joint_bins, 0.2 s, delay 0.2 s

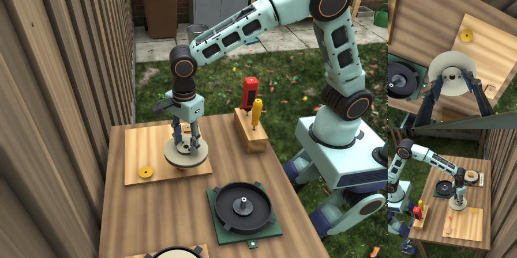R joints -7 24 -10 95 4 61 -40, 530 -2 990, 0 -1 -100, 60 -80 1, 57. Torso joints 321. Base. Camera 609 643 1603, -12 -75 -65, -99 17 -1

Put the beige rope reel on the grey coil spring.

110 117 130 144 125 122 164 83 128 128 128 128
